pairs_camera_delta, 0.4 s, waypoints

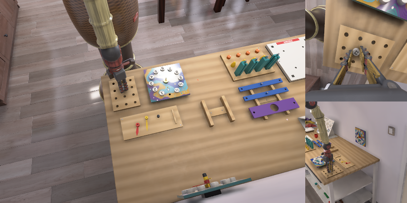R -164 -79 1003, 2 45 89, 53 75 -39, 24. Base. Camera 884, -3 -45 -89

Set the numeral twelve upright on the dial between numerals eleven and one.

position x=+17 y=-15 z=-39 rotation rx=-0.1 ry=-0.5 rz=-1.1 grip=-8 | base forward=+0 left=+0 turn_left=+0.0
